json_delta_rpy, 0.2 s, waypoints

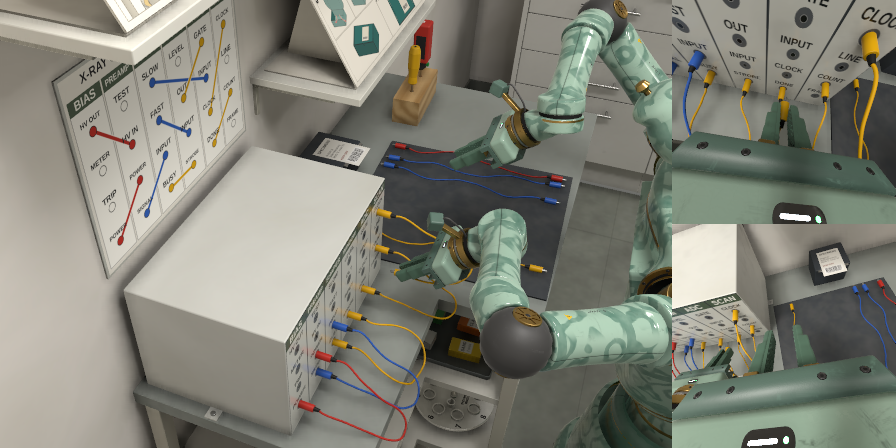R 522 -8 1098, 76 1 -65, 0 -100 -1, 26. L 559 178 957, 76 1 -65, 0 -100 -1, 11. Base. Camera 312 1124 1891, 29 -71 -65, -93 -38 0

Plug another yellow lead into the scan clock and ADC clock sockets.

{"right": {"position": {"x": -1.9, "y": -4.9, "z": 1.9}, "rotation": {"roll": -0.2, "pitch": 0.2, "yaw": -0.2}}, "left": {"position": {"x": 19.9, "y": -0.7, "z": -14.2}, "rotation": {"roll": 0.0, "pitch": -0.3, "yaw": -0.1}, "grip": 0.00}, "base": {"forward": 0.2, "left": 0.0, "turn_left": 0.0}}
